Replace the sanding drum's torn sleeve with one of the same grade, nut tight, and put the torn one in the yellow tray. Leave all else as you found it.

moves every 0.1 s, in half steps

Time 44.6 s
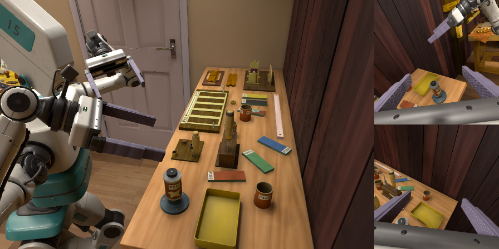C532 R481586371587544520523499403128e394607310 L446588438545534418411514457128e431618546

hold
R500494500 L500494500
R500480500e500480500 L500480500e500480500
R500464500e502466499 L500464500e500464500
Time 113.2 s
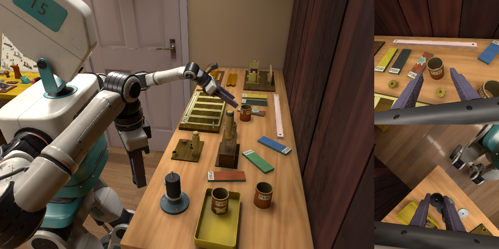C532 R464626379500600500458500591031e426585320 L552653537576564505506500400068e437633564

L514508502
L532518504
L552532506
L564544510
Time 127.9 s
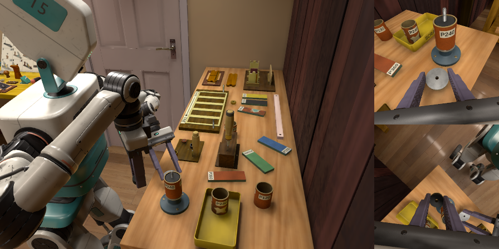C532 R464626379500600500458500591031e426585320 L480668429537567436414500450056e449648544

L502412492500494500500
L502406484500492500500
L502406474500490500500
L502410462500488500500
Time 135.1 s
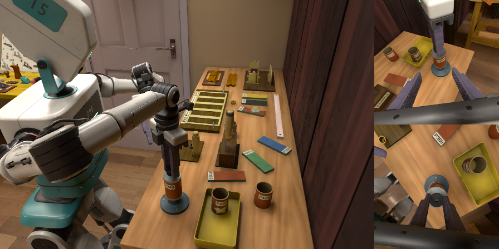C532 R483644406500600500550500414031e442573342 L475634435528567431407500463077e459631544

R500504500500606500500e490474508
R500504500500606500500
R500504500500606500500
R500504500500606500500
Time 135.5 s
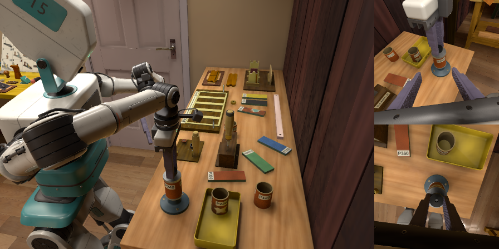C532 R483644406500600500472500404031e440567344 L475633435528567431407500463077e459631544

R500504500500606500500e486472514
R498504500500606500500
R498504500500606500500
R498504500500606500500
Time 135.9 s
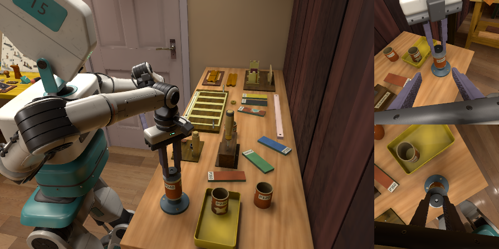C532 R483644406500600500411500454031e437562347 L475634435528567431407500463077e459631544

R500504500500602500500e484470524
R500504500500584500500
R500504500498560500500
R498504500500532500500
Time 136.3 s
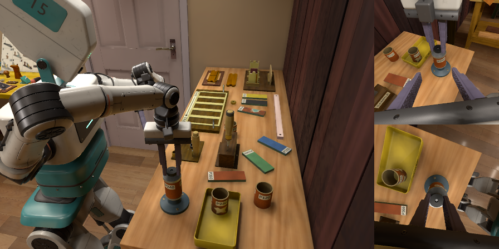C532 R483644406500600500400500508031e435556351 L475633435528567431407500463077e459631544

R498504500500510500500
hold
hold
R500500500500500500500
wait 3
R500502500500496500511
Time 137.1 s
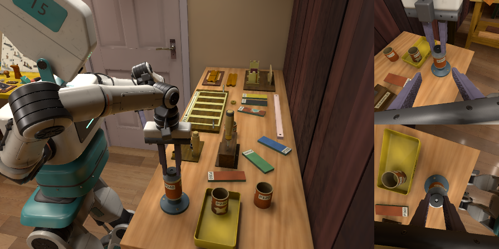C532 R483644406500600500400500509031e434556352 L475633435528567431407500463077e459631544

R498504500498492500500
R498504500498480500500
R498504500500464500500
R500500498500444500500
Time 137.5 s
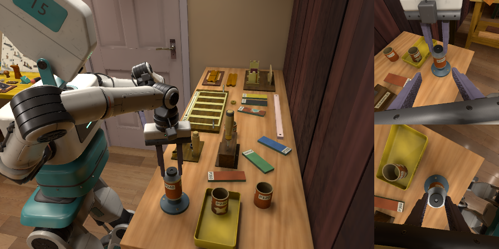C532 R483644406500600500401500488042e435557351 L475634435528567431407500463077e459631544

R500500498500424500500
R502500500500410500500
R500500500500402500500
R500500500500398500500
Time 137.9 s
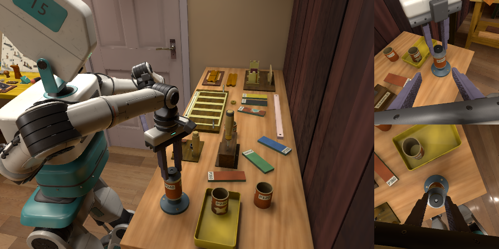C532 R483644405500600500432500427042e438563346 L475633435528567431407500463077e459631544

R500500500500398500500e512522488
R500500500500398500500
R500500500500398500500
R500500500500398500500
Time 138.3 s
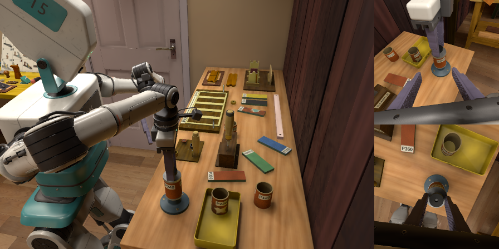C532 R483644405500600500504500400042e441568344 L475634435528567431407500463077e459631544

R502500500500398500500e510520494
R500500500500396500500
R500500502500396500500
R500500500500398502500
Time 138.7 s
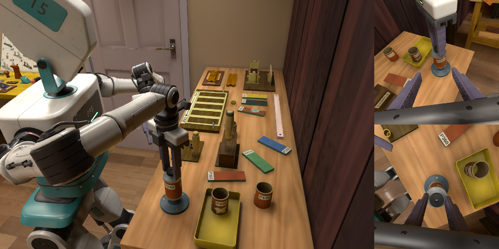C532 R483644405500600500567500426042e443574342 L475634435528567431407500463077e459631544

R500500500500398502500e508518496
R500500500500398500500
R500500500500396500500
R500500500500396500500
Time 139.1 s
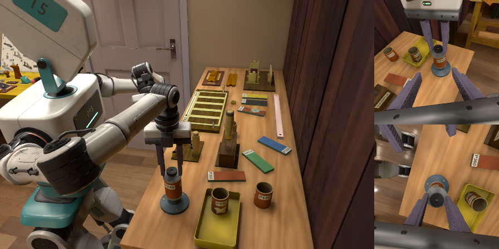C532 R483644405500600500600500506042e445578341 L475634435528567431407500463077e459631544

R500500500500398500500e504514496
R500500500500398500500
R500498500500398500500
R500500500500398500500
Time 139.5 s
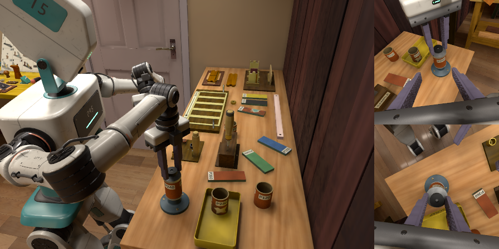C532 R483644406500600500566500575042e446582340 L475634435528567431407500463077e459631544

R500500500500396500500e506512500
R500500500500396500500
R500498500500398500500
R500500500500398500500
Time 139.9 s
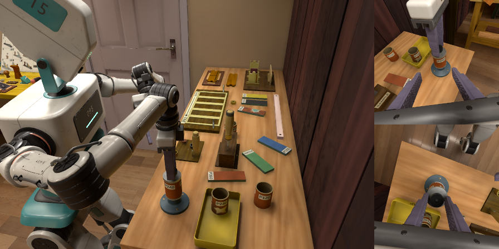C532 R483644405500600500493500600042e448586339 L475634435528567431407500463077e459631544

R500500500500400500500e504510502
R500500500498418500500
R500498500498442500500
R500500500500470500500
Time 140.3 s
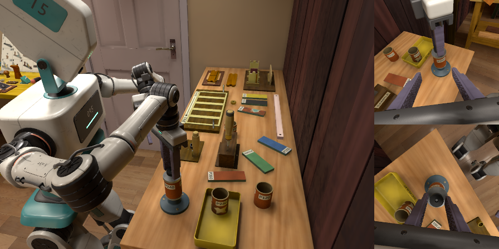C532 R483644405500600500442500582042e448588340 L475634435528567431407500463077e459631544

hold
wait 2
R500500500500500500488
hold
hold
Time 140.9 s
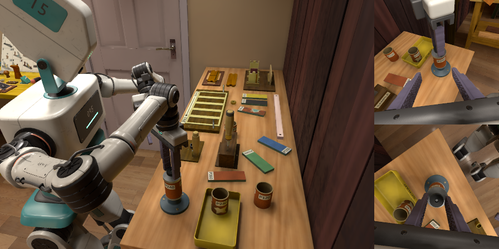C532 R483644405500600500441500581035e448588339 L475634435528567431407500463077e459631544

hold
hold
hold
R500500500500510500497
R500500500500526500500
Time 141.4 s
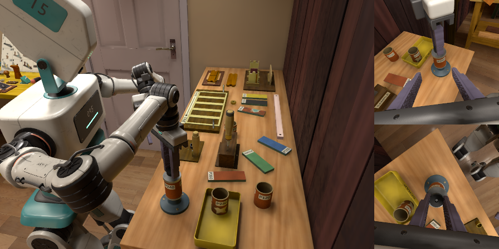C532 R483644405500600500444500583032e448588339 L475634435528567431407500463077e459631544

R500500500500544500500
R500500500500566500500
R500500500500584500500e496484502
R500500500500594500500
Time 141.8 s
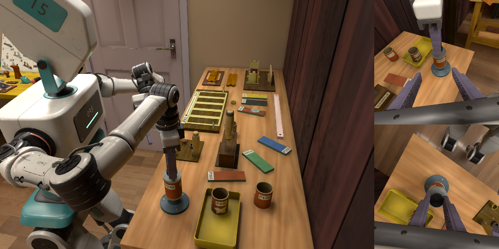C532 R483644406500600500488500599031e448586340 L475633435528567431407500463077e459631544

R500500500500600500500
R500500500500604500500e494482502
R500500498500604500500
R500500498500604500500
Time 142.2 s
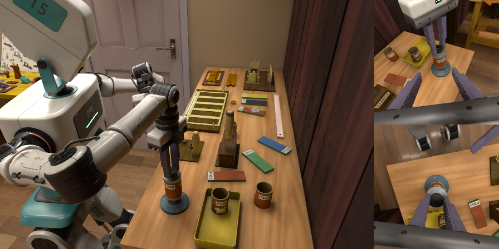C532 R483644406500600500562500579031e447583340 L475634435528567431407500463077e459631544

R500500498500604500500e492480502
R500500498500604500500
R500500498500602500500
R500500498500602500500e492480504
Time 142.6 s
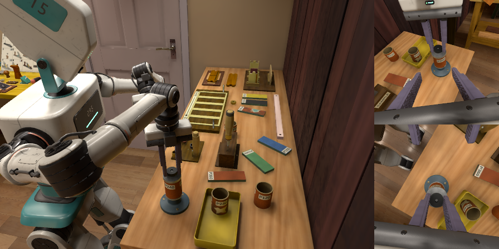C532 R483644406500600500599500511031e445579340 L475634435528567431407500463077e459631544

R500500498500604500500
R500500498498604500500
R498500498498604500500e492478508
R498500498500604500500
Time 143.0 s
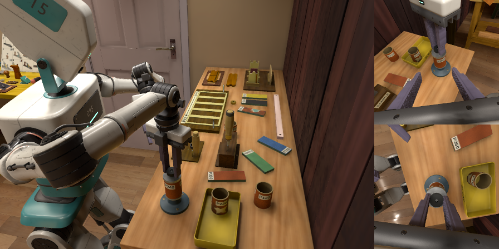C532 R483644406500600500577500437031e443574342 L475634435528567431407500463077e459631544

R498500498500602500500e488476506
R498502498500602500500
R498502498500604500500
R498502498500604502500
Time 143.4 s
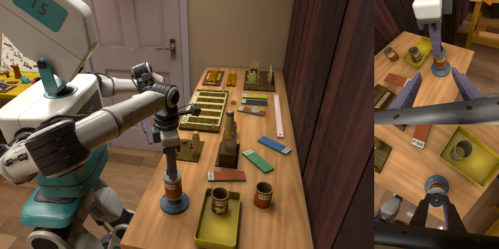C532 R483644406501600501509500400031e441570343 L475634435528567431407500463077e459631544

R498502500500602502500e488472516
R498502500498602500500
R498502500498604500500
R498502500500604502500
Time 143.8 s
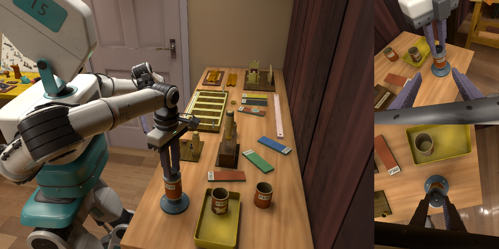C532 R483644405500600500435500424031e438564346 L475634435528567431407500463077e459631544

R498502500500604502500
R498502500500604500500
R498502500498590500500e486470522
R498500500498570502500
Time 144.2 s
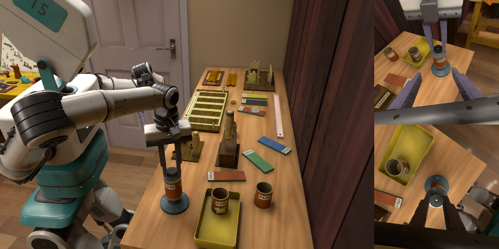C532 R483644405501600500402501482031e435558350 L475634435528567431407500463077e459631544

R498500500500544502500
R500500500500518500500
R500500500500504500500
hold
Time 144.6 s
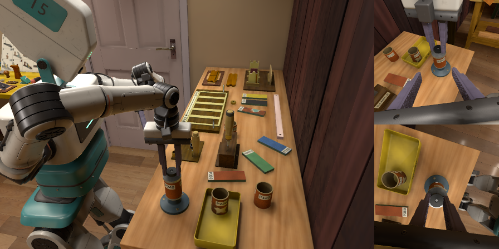C532 R483644405500600500400500510031e435556351 L475634435528567431407500463077e459631544

hold
R498500500500496500510
R498500500500492500500
R500500500500480500500
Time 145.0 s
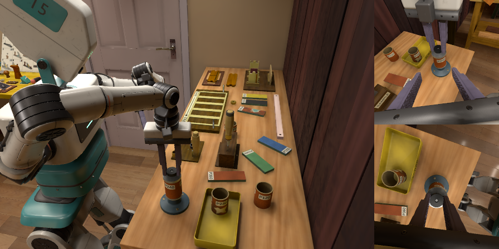C532 R483644405500600500400500505031e435557351 L475634435528567431407500463077e459631544

R500500500500464500500
R500500500500444500500
R500500500500424500500
R500502500500410500500
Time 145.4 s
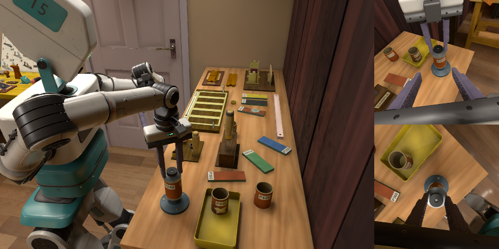C532 R483644405500600500409500457041e437560348 L475634435528567431407500463077e459631544

R500502500500402500500
R500500500500398500500e512522488
R500500500500398500500
R500500500500398500500
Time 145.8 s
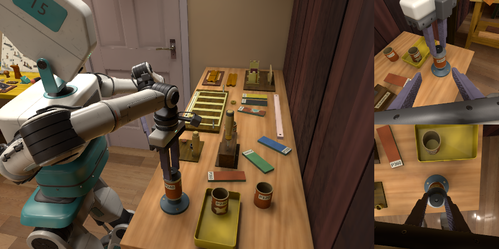C532 R483644406500600500456500410041e439566345 L475633435528567431407500463077e459631544

R500500500500398500500
R500500500500398500500
R500500500500396500500e508520492
R500500500500396500500
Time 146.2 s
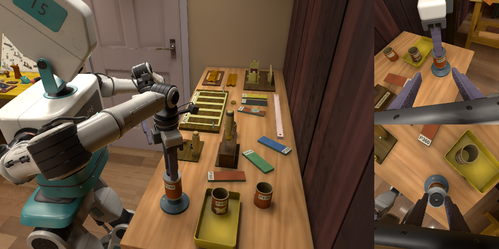C532 R483644405500600500543500410041e442571342 L475634435528567431407500463077e459631544

R500500500500398500500
R500502500500398500500
R500500500500398502500e508516496
R500500500500398500500
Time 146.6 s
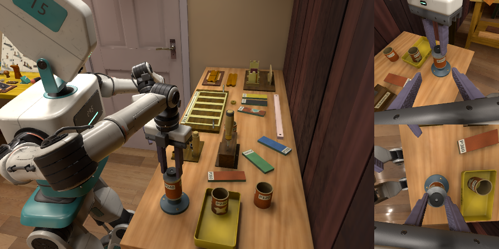C532 R483644405500600500594500466041e444576341 L475633435528567431407500463077e459631544

R500500500500396500500
R500500500500396500500
R500500500500398500500e506516498
R500500500500398500500
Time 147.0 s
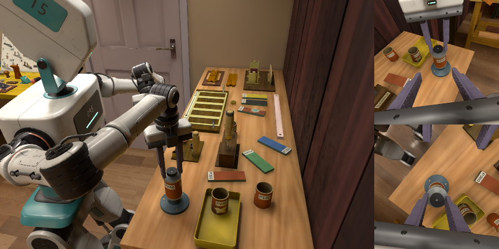C532 R483644405500600500590500543041e446580340 L475634435528567431407500463077e459631544

R500500500500398500500
R500502500500398500500e506514500
R500500500498396500500
R500500500498396500500
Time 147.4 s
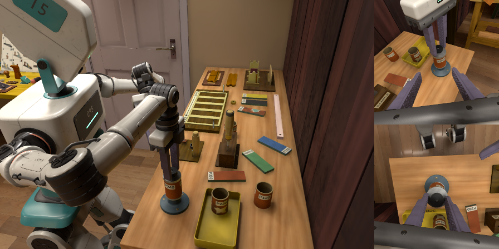C532 R483644405500600500532500595041e447584340 L475634435528567431407500463077e459631544

R500500500500398500500
R500500500500398500500e504512498
R500500500500400500500
R500500500500418502500
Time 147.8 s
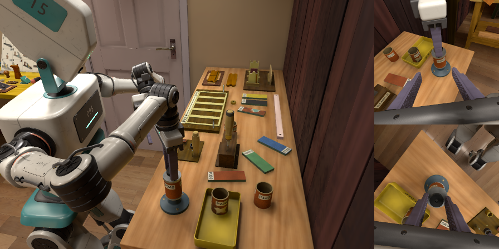C532 R483644405500600500465500594041e448588339 L475633435528567431407500463077e459631544

R500500500500442500500
R500500500500470500500
R500500500
hold
hold
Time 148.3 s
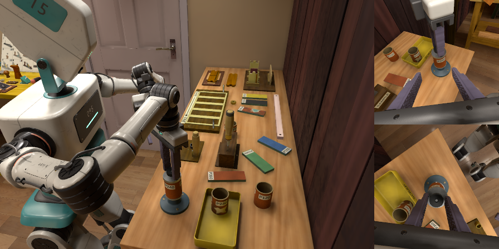C532 R483644406500600500441500581041e449589340 L475634435528567431407500463077e459631544

R500500500500500500488
hold
hold
hold
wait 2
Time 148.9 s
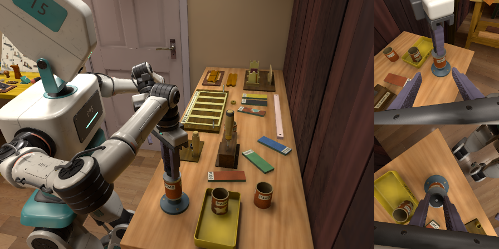C532 R483644405500600500441500581032e449589340 L475634435528567431407500463077e459631544

R500500500500502500500
R500500500500516500496
R500500500500534500500
R500500500500556500500e496486502
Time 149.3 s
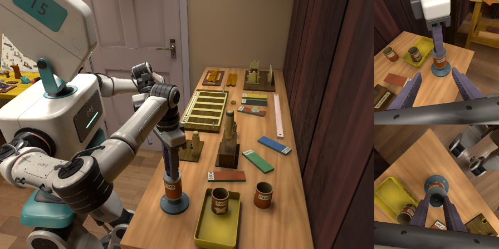C532 R483644406500600500457500590032e449589339 L475634435528567431407500463077e459631544

R500500500500576500500
R500500500500590500500
R500500500498598500500
R500500500498602500500e494480502
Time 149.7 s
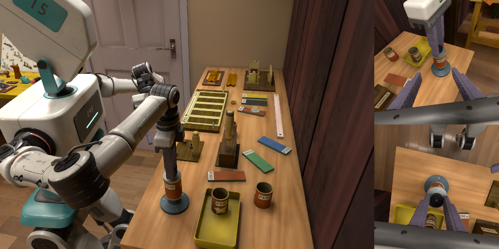C532 R483644406500600500526500597032e448586340 L475633435528567431407500463077e459631544

R500500500500604500500
R500500498500604500500
R500500498500604500500
R500500498498604500500e492478504
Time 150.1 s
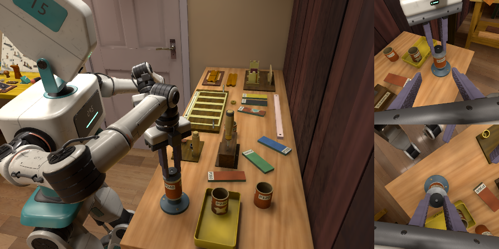C532 R483644406500600500587500549032e446582340 L475634435528567431407500463077e459631544

R500500498498604500500
R500500498500602500500
R500500498500602500500e492478504
R500500498500604500500
